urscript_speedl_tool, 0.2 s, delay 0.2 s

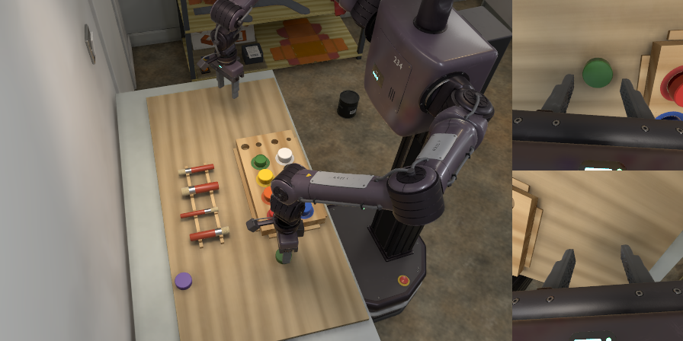R -88 1059 1180, 0 100 -1, -69 1 73, 60. L 81 1141 636, 1 100 0, -10 0 99, 61. Base. Camera 1204, 0 78 62, 100 0 0

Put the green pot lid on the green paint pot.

speedl(in_tool([0.000, 0.002, 0.001, 0.00, 0.00, 0.00]), a=5) # right
rq_move(117) # right
speedl(in_tool([0.000, 0.000, 0.000, -0.01, 0.01, 0.00]), a=5) # left
rq_move(115) # left
set_base([0.000, 0.000, 0.00])
